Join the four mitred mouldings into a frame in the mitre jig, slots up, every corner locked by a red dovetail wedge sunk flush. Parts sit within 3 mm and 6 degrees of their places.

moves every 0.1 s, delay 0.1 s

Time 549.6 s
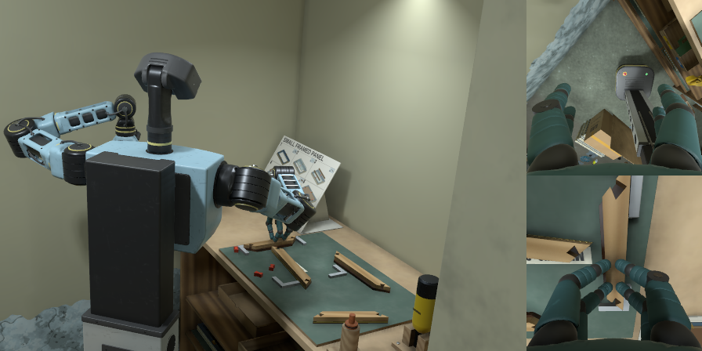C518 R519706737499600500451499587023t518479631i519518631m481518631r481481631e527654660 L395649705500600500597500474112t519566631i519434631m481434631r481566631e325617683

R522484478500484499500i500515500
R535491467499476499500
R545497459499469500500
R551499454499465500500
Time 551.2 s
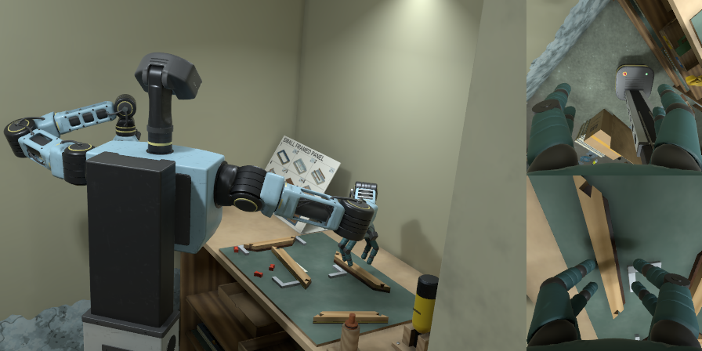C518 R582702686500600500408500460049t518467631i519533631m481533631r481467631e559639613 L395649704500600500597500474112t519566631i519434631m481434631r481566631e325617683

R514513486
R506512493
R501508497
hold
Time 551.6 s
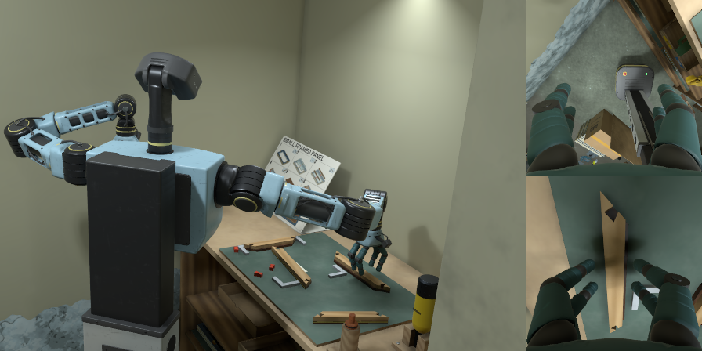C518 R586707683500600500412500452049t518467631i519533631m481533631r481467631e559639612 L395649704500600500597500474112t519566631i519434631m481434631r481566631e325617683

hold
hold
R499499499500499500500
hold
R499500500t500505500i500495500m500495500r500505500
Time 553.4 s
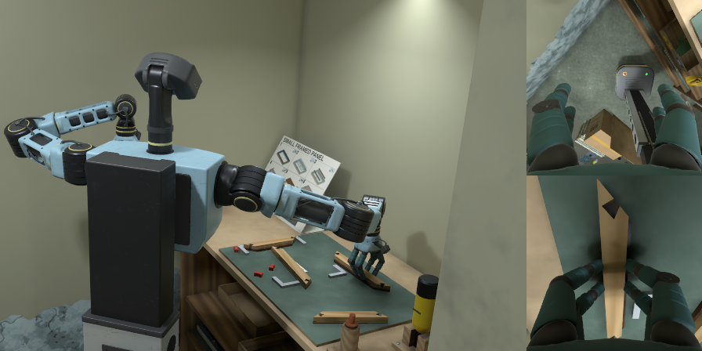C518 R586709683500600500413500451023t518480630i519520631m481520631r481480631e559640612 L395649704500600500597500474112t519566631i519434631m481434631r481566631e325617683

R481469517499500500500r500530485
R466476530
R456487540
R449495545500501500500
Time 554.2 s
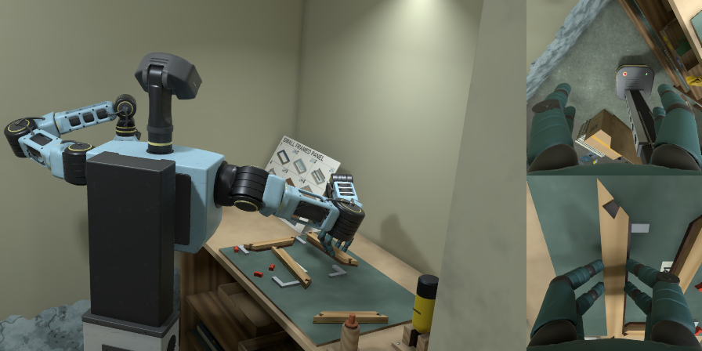C518 R559701705501600499412500452023t518480630i519520631m481520631r481480631e554646629 L395649704500600500597500474112t519566631i519434631m481434631r481566631e325617683

R475508522
R485510512
R493510505500500500500
hold
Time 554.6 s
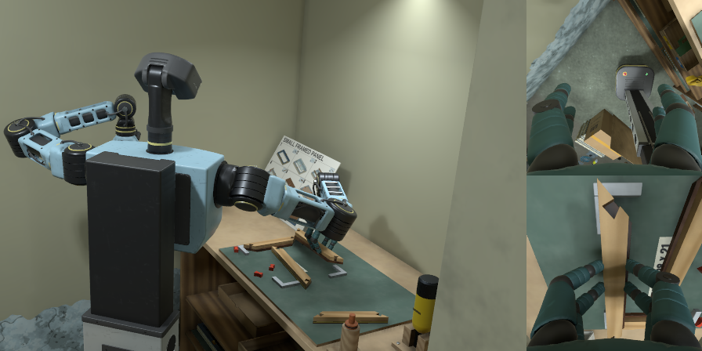C518 R553704711500600499412500453023t518480630i519520631m481520631r481480631e551649634 L395649704500600500597500474112t519566631i519434631m481434631r481566631e325617683

hold
hold
hold
R500502499501500501500
R500505500502500501500
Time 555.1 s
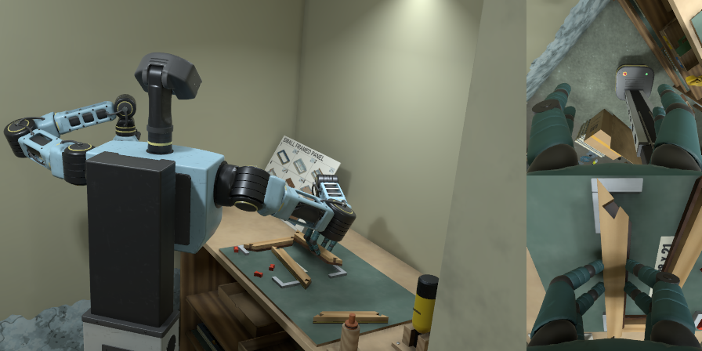C518 R553705711500600499412499453023t518480630i519520631m481520631r481480631e551649635 L395649704500600500597500474112t519566631i519434631m481434631r481566631e325617683

R500507500
R499507499
R497505498
R496503498
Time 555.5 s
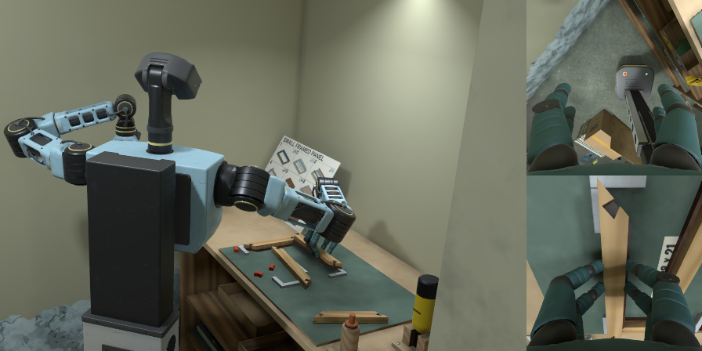C518 R552708711499600501412499453023t518480630i519520631m481520631r481480631e550650634 L395649704500600500597500474112t519566631i519434631m481434631r481566631e325617683

R497503499
R498504499
R499505499
R500505499
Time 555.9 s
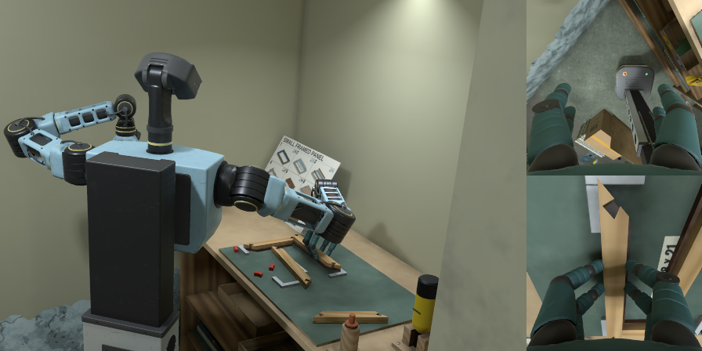C518 R552709711499600501412499453023t518480630i519520631m481520631r481480631e550651634 L395649704500600500597500474112t519566631i519434631m481434631r481566631e325617683

R501504499
R501503499
R501504499
R500504499
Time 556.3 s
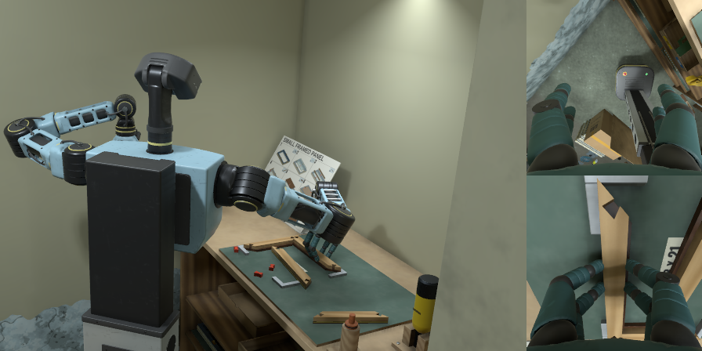C518 R552711711499600501412499453023t518480630i519520631m481520631r481480631e550651634 L395649704500600500597500474112t519566631i519434631m481434631r481566631e325617683

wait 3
R499501499t500510497i500482494m500483494r500516494
Rt500501500i500501500m500501500r500501500
R499502499t500498500i500502500m500502500r500498500
R500500499t500496500i500504500m500504500r500496500
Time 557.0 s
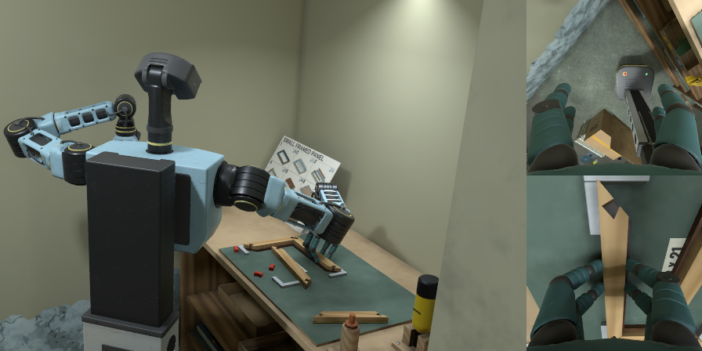C518 R552711711499600501412500453026t518479630i519522631m481521631r481479631e550651634 L395649704500600500597500474112t519566631i519434631m481434631r481566631e325617683

R499491499t500490500i500511500m500511500r500490500
R497480498500499500500t500481500i500520499m500520499r500481499
R485470494499492499500t500486501i500516500m500515500r500485500
R470468488499484499500i500509500m500508500r500491500
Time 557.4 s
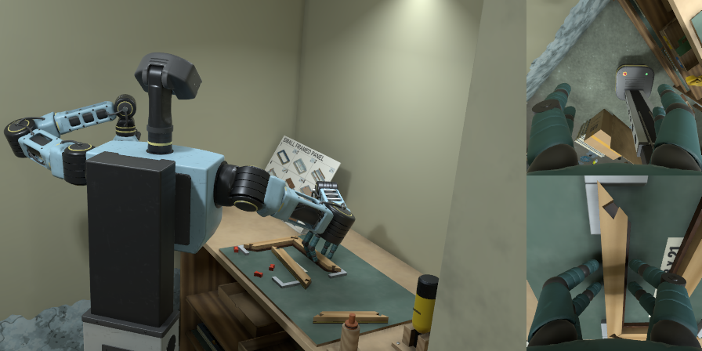C518 R552708711499600501412500452054t518465631i519535631m481535631r481466631e551650633 L395649704500600500597500474112t519566631i519434631m481434631r481566631e325617683

R452476482499474499500i500502500
R440487478500466500500
R432496475499462500500
R430499474499461501500
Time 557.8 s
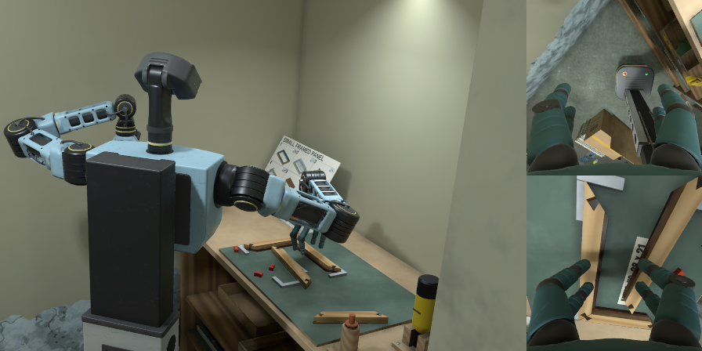C518 R536701705501600501431501428062t518461631i519539631m481539631r481461631e553649629 L395649704500600500597500474112t519566631i519434631m481434631r481566631e325617683

R432500475499462501500
R438502476499465501500
R451508481500472501500
R465515486500480501500
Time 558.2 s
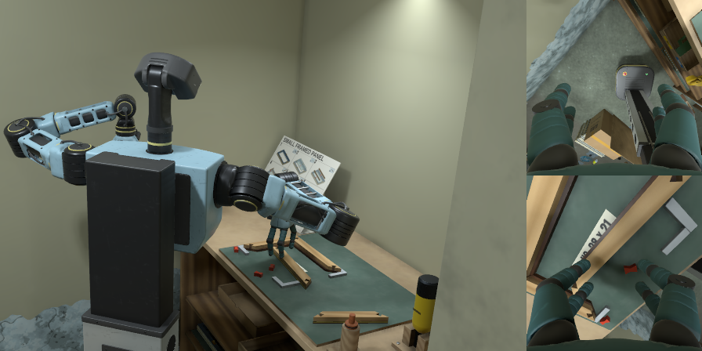C518 R515701696501600500467501406062t518461631i519539631m481539631r481461631e552651629 L395649704500600500597500474112t519566631i519434631m481434631r481566631e325617683

R480518492
R490517496499495501500
R497511498
hold
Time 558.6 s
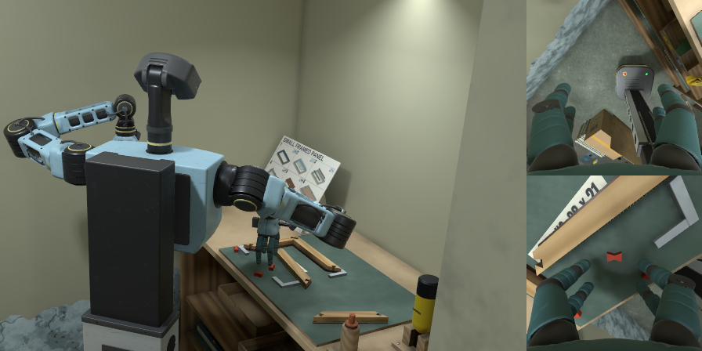C518 R508707693500600500479500402062t518461631i519539631m481539631r481461631e550654629 L395649704500600500597500474112t519566631i519434631m481434631r481566631e325617683

hold
hold
hold
R500506499501500500500t500512500i500488500m500488500r500512500
R500512499
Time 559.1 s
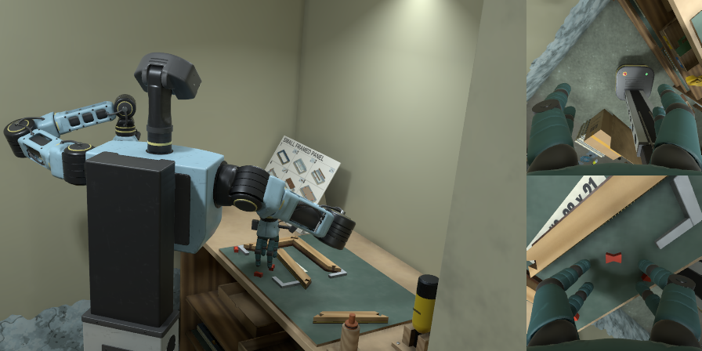C518 R508707693500600500480500402061t518461631i519539631m481539631r481461631e550654629 L395649704500600500597500474112t519566631i519434631m481434631r481566631e325617683

R500516499t500512500i500488500m500488500r500512500
R500514499t500513500i500488500m500488500r500512500
R500509499501500500500t500513500i500488500m500487500r500512500
Rt500503499i500497499m500497499r500503499
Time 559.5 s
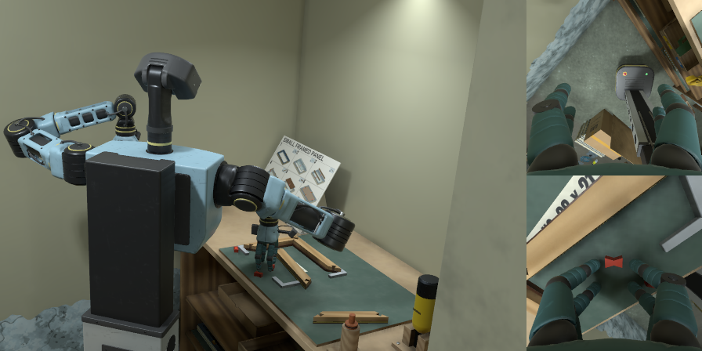C518 R508712693500600500480500402029t518478632i519524631m481524631r481476631e550655629 L395649704500600500597500474112t519566631i519434631m481434631r481566631e325617683

Rt500506498i500491498m500491498r500509498
Rt500508497i500487496m500488496r500512496
Rm500488496
R500498500t500508498
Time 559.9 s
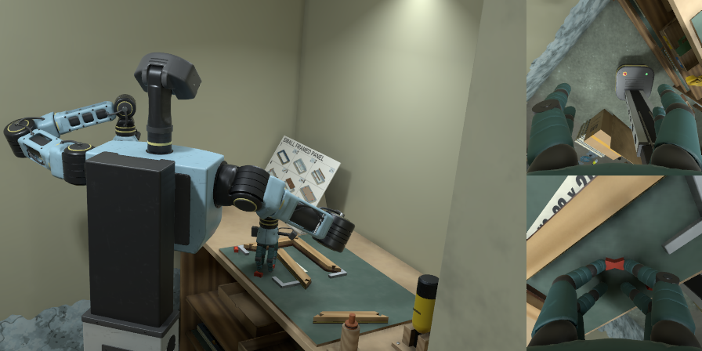C518 R508713693500600501480501402019t518483631i519519631m481512629r481487629e550655628 L395649704500600500597500474112t519566631i519434631m481434631r481566631e325617683

R500490500m500497499
R500480500500499500500
R503468505500494500500
R508463513500488500500
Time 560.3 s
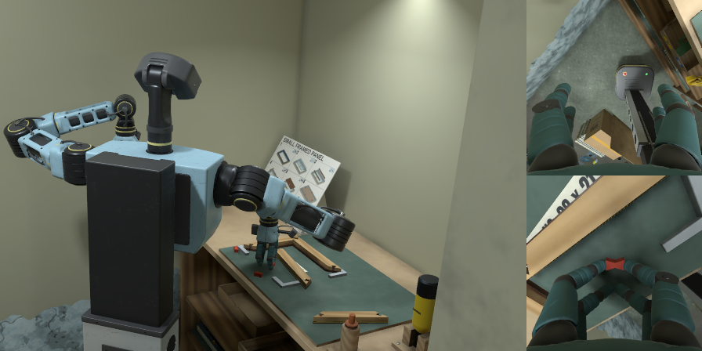C518 R508709693500600501480501402019t518483631i519519631m481508627r481492627e550654629 L395649704500600500597500474112t519566631i519434631m481434631r481566631e325617683

R513471524500478500500
R518484533500470500500
R521494538500465500500
R523498540500463500500
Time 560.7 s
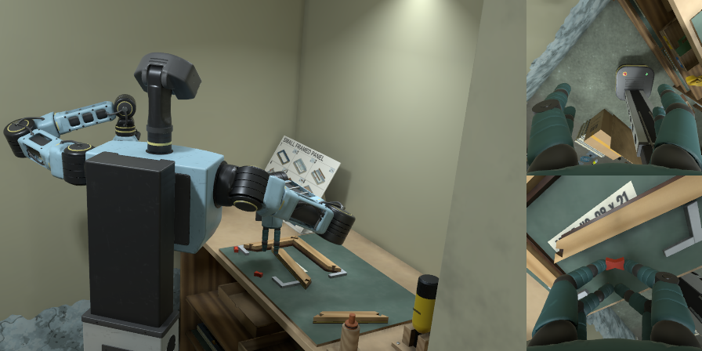C518 R512701702500600500506500400019t518483631i519519631m481508627r481492627e549651636 L395649704500600500597500474112t519566631i519434631m481434631r481566631e325617683

R523499540500462500500
R523500540501462500500
R523500540501462499500
R523500540501462499500
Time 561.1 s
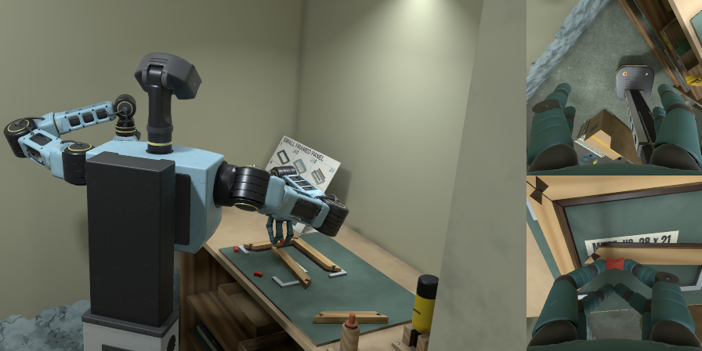C518 R519700716499600499548500412019t518483631i519519631m481508627r481492627e545648645 L395649704500600500597500474112t519566631i519434631m481434631r481566631e325617683

R523499540501462499500
R523499540501462499500
R522499538501464499500
R519500534501468499500
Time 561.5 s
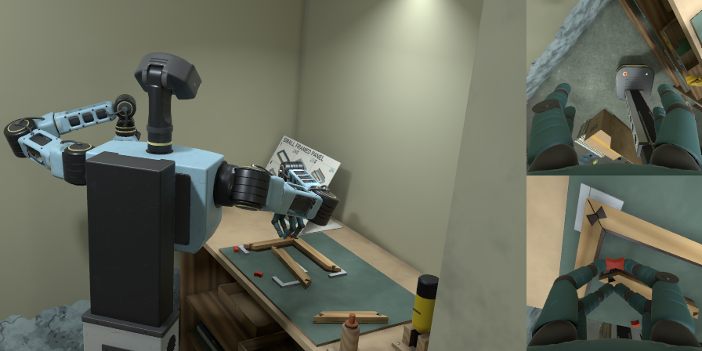C518 R527700730499600499581500442019t518483631i519519631m481508627r481492627e538644656 L395649704500600500597500474112t519566631i519434631m481434631r481566631e325617683

R516505527502474499500
R512510520501480499500
R508513511501488499500
R504513505501494499500
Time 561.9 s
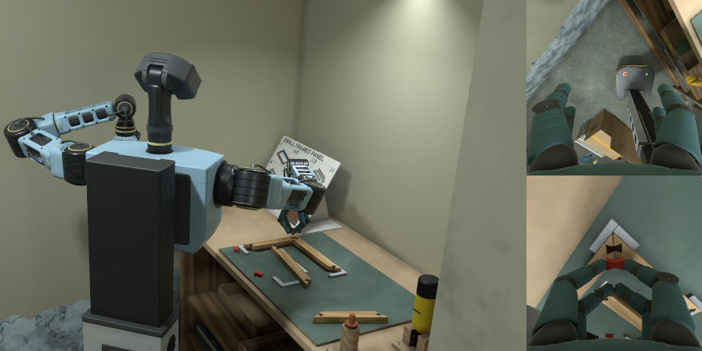C518 R531702740500600499595500468019t518483631i519519631m481508627r481492627e530641664 L395649704500600500597500474112t519566631i519434631m481434631r481566631e325617683

R501509501
R500505499
hold
hold
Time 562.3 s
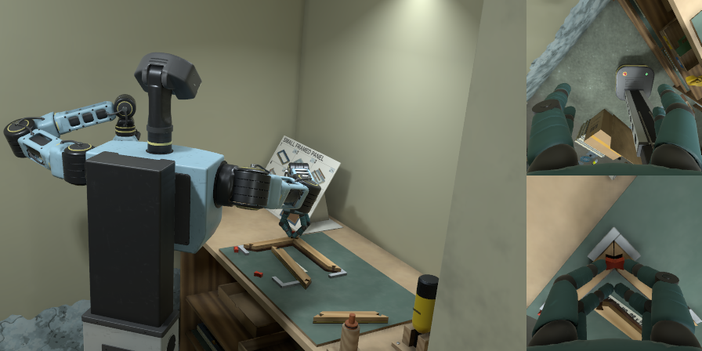C518 R532705741500600500596500471019t518483631i519519631m481508627r481492627e529642664 L395649704500600500597500474112t519566631i519434631m481434631r481566631e325617683

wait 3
R500499498
hold
hold
R499501498
R499503499
R499505499
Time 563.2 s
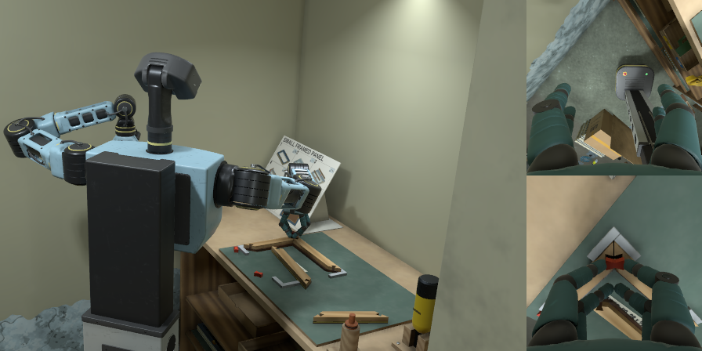C518 R532706741501600500596499471019t518483631i519519631m481508627r481492627e529642664 L395649704500600500597500474112t519566631i519434631m481434631r481566631e325617683

R499506499
R499507499
R500506499501500500500
R500504498
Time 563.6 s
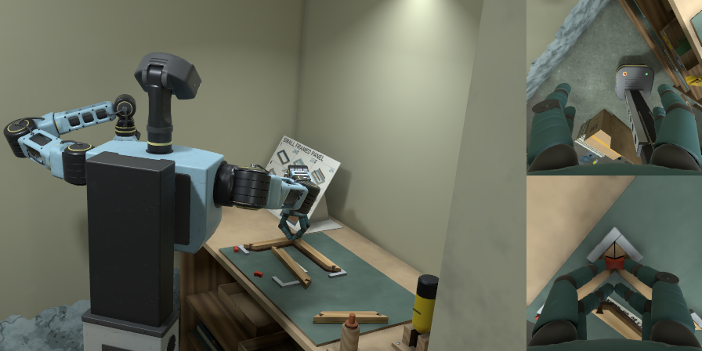C518 R531708741501600500596499471019t518484631i519519631m481508627r481492627e528643665 L395649704500600500597500474112t519566631i519434631m481434631r481566631e325617683

hold
hold
hold
R500502498t500505498i500491497
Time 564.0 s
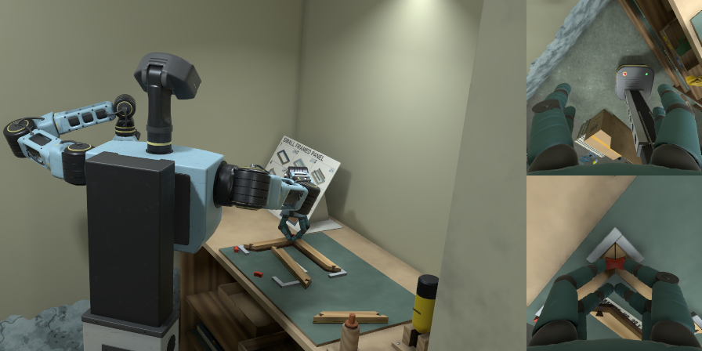C518 R531708741501600501596500471020t519483630i519519631m481508627r481492627e529643664 L394649704500600500597500474112t519566631i519434631m481434631r481566631e325617683

Rt500502499i500497499
Rt500499500i500501500m500501500r500499500
R500501498t500497500i500503500m500503500r500497500
R500495498t500495500i500505500m500506500r500494500
R500488498
R501484498t500497500m500506501r500495501
R501485498499500501500t500498500i500499500m500507502r500494502
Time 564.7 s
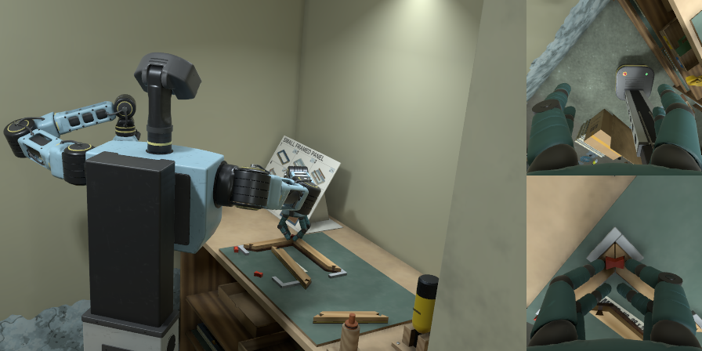C518 R531706741501600501596500471029t519479631i519524631m481513627r481487627e530643664 L395649705500600500597500474112t519566631i519434631m481434631r481566631e325617683

R501490497m500508503r500493503
Ri500499501r500494503
R500498499500500500500m500505502r500495502
hold
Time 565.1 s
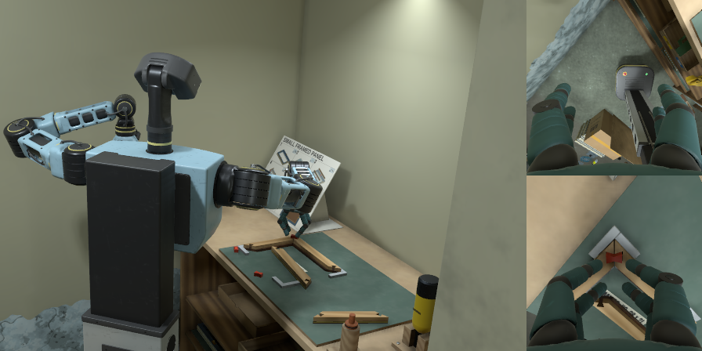C518 R532703741500600500596500471029t519477631i519523631m481521630r481479631e530642664 L395649704500600500597500474112t519566631i519434631m481434631r481566631e325617683

hold
R500500498t500504500i500494499m500496500r500504500
hold
R500501498i500494499m500495500r500505500
Rt500504500i500495500m500495500r500504500
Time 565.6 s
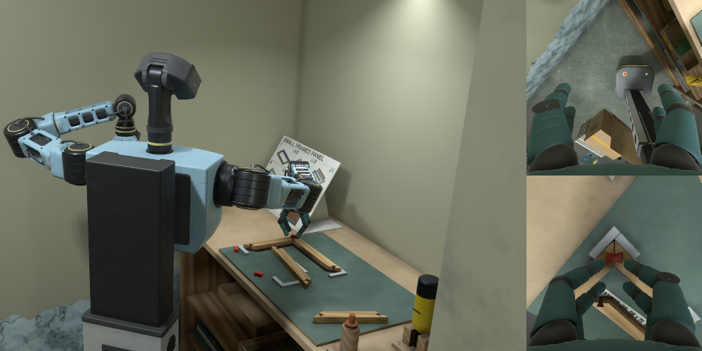C518 R532704741500600500596500471022t519480631i519519631m481519631r481481631e530642664 L395649704500600500597500474112t519566631i519434631m481434631r481566631e325617683

R500501499i500496500m500496500r500504500
Rt500504500i500496500m500495500r500504500
Rt500504500i500496500m500495500r500504500
R500500499i500496500r500504500
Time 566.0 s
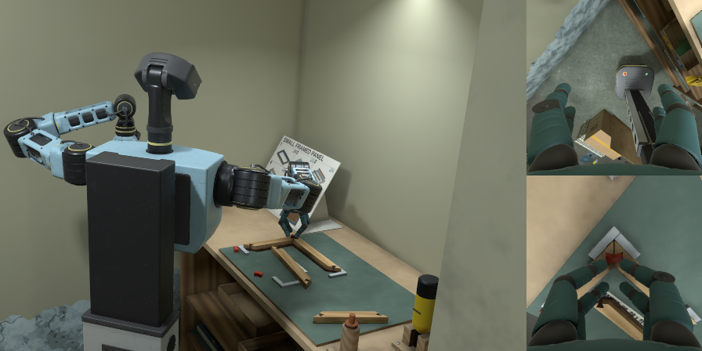C518 R532704741500600500596500471013t519485631i519514631m481514631r481486631e530642664 L395649704500600500597500474112t519566631i519434631m481434631r481566631e325617683

R500501499t500504500i500496500m500495500r500504500
Rt500504500i500496500m500495500r500504500
Ri500496500r500504500
R500501498t500504500i500496500m500495500r500499500
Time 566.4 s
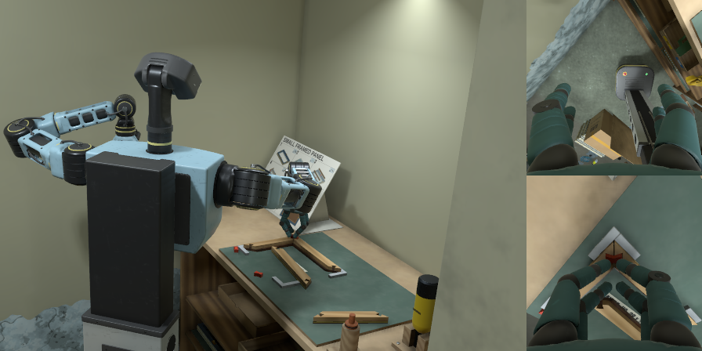C518 R532704741500600500596500471003t519489631i519509631m481508631r481490631e530642664 L395649704500600500597500474112t519566631i519434631m481434631r481566631e325617683

R500504498t500504500i500496500
R500507498t500504500
R500510499i500499500m500499500r500501500
R499514498t500502499i500495498m500495498r500506498
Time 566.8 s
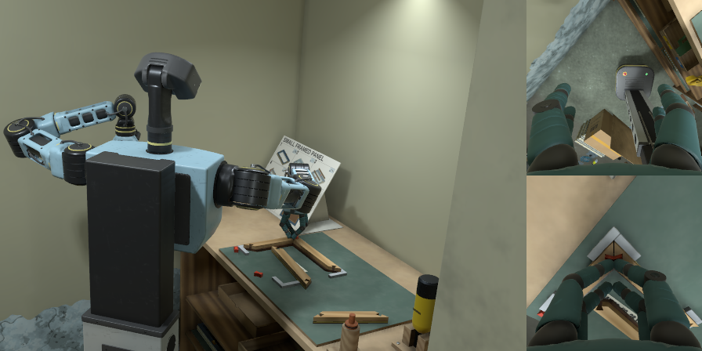C518 R532705741500600500596500471000t518493631i519506631m481505631r481489631e529642664 L395649704500600500597500474112t519566631i519434631m481434631r481566631e325617683

R500518498t500508496i500487493m500487493r500515494
R500521499t500513493i500479488m500479488r500522489
R501522499t500514493i500477487m500478486r500523487
R501521498t500513494i500478488
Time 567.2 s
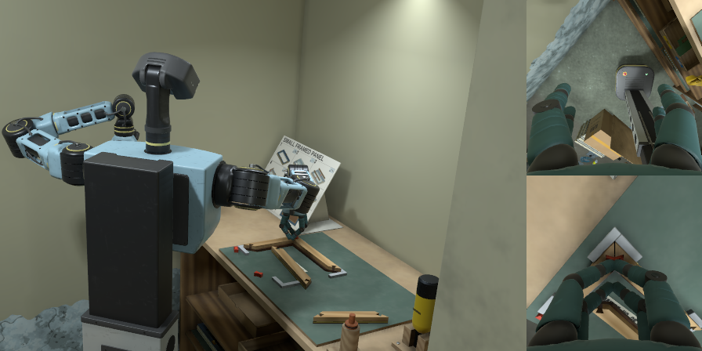C518 R531707741501600502596500471000t519495629i519505629m481503630r481492630e528643665 L394649704500600500597500474112t519566631i519434631m481434631r481566631e325617684

Rr500522488
hold
hold
R502507498t500512494i500479489m500479487r500521488
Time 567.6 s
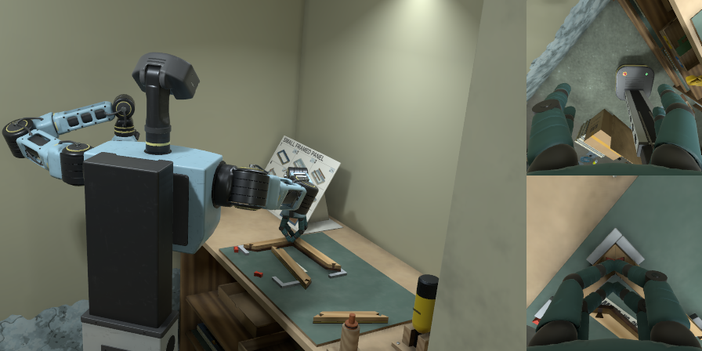C518 R531709741501600503596500471000t519495629i519505629m481503630r481493630e528644665 L394649704500600500597500474112t519566631i519434631m481434631r481566631e325617684

R502500498t500503498i500490495m500490493r500511494
R501492498t500485502i500511501m500512500r500491500
R500483495498499501500t500474502i500526502m500528501r500476501
R497476481499493501500t500475502i500527502m500528501r500475501
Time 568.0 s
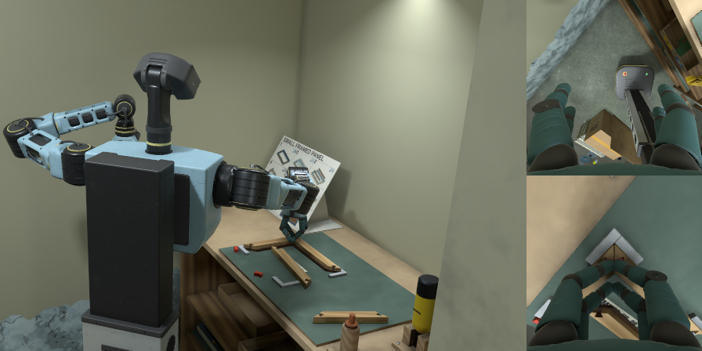C518 R532708741500600501596500471005t519487630i519509629m481508630r481489630e529643664 L395649705500600500597500474112t519566631i519434631m481434631r481566631e325617684

R495475463500486500500
R494483444500479500500e544507450
R494492432499474500500m500504500r500497500e543506442
R493498426499471501500e538504438
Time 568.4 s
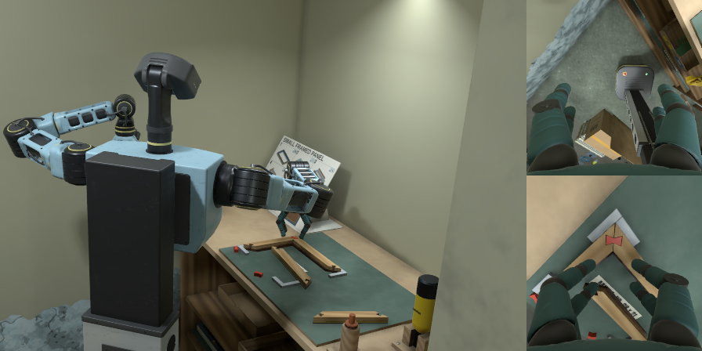C518 R531701729501600501599500488048t519467631i519532631m481532631r481467631e544644650 L394649704500600500597500474112t519566631i519434631m481434631r481566631e325617683

R492499426498471501500
R492500431498472501500
R493501438498475501500
R494506451499480501500
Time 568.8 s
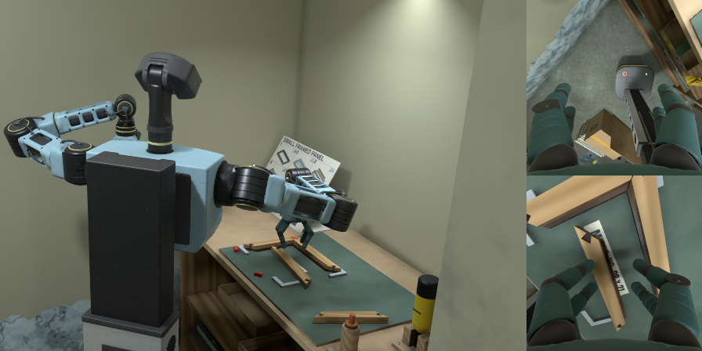C518 R530700706501600501598499520049t519467631i519533631m481533631r481467631e555642630 L395649704500600500597500474112t519566631i519434631m481434631r481566631e325617683

R496511464499486501500
R497514479499492500500
R499513490
R499509496
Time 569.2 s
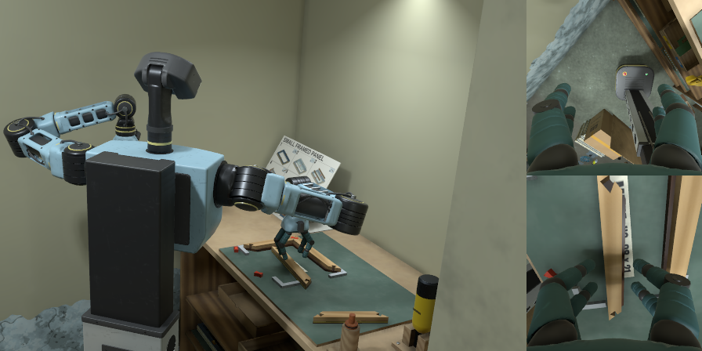C518 R529704694500600501593499536049t519467631i519533631m481533631r481467631e557641623 L395649704500600500597500474112t519566631i519434631m481434631r481566631e325617683

hold
hold
R500500499
hold
hold
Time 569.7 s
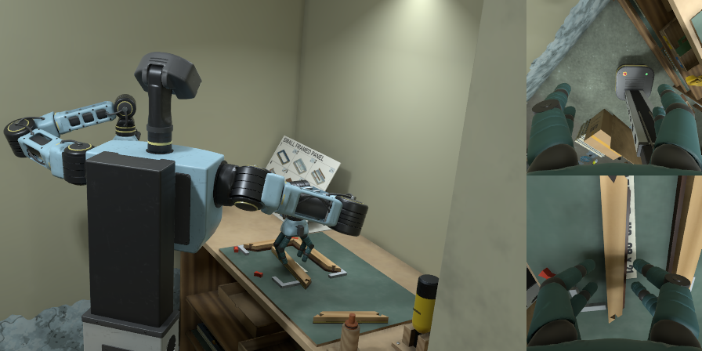C518 R529706694500600500593500536049t519467631i519533631m481533631r481467631e557641623 L395649704500600500597500474112t519566631i519434631m481434631r481566631e325617683

hold
hold
R500499500
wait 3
R499505500t500505500i500495500m500495500r500505500
R500511500
R500514500t500505500i500495500m500495500r500505500
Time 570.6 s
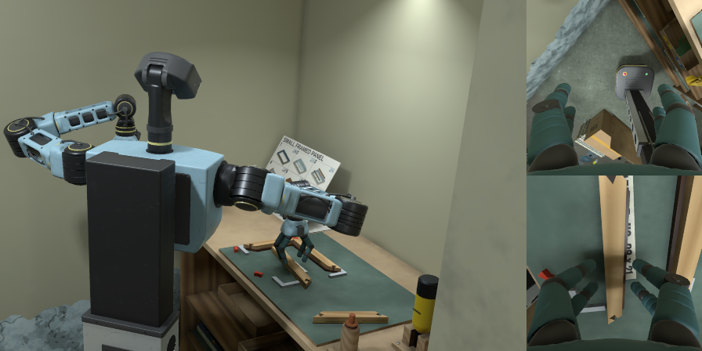C518 R529707694500600500593500536043t519471631i519530631m481530631r481470631e557642624 L395649704500600500597500474112t519566631i519434631m481434631r481566631e325617683

R500514499500500501500t500505500i500495500m500495500r500505500
R499510499t500505500i500495500m500495500r500505500
R499506499t500505500i500495500m500495500r500505500
Rt500505500i500495500m500495500r500505500
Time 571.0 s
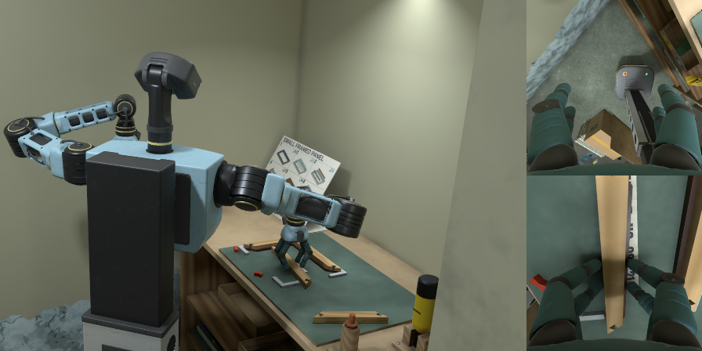C518 R529711694499600500593501536032t519476631i519524631m481525631r481475631e556643624 L395649704500600500597500474112t519566631i519434631m481434631r481566631e325617683

Rt500505500i500495500m500495500r500505500
Rt500505500i500495500m500495500r500505500
R500499499t500501500i500499500m500499500r500501500
R500491499t500508497i500487496m500487496r500512496
R498482500t500516493i500475489m500475490r500524490
